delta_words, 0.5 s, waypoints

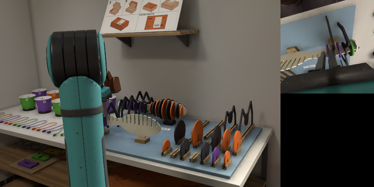R -179 358 1222, 14 97 22, -84 0 54, 13. Camera 475, -1 22 97, 100 6 0

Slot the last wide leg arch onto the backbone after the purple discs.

R right 52 up 80 near 8
